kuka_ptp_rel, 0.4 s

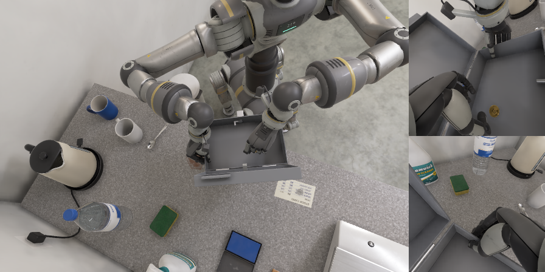R joints 137 94 -110 128 72 -99 145, 473 -422 1060, 45 28 -85, -21 -89 -40, 0, tips 13 33 104, 18 44 106, 3 46 106, -11 46 102, -24 42 92. L joints 117 -4 -86 88 82 -61 34, 499 -257 1105, -1 0 -100, -45 90 1, 23, tips 13 -15 90, 14 -64 92, 5 -37 62, -8 -34 56, -18 -32 50. Torso joints 216. Camera 710 -379 1861, -37 -2 -93, 36 92 -16

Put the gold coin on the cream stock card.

L: PTP_REL {A1 -0.60, A2 -0.35, A3 -0.25, A4 -0.67, A5 0.33, A6 -0.21, A7 -0.52}
L: GRIP(22.9)
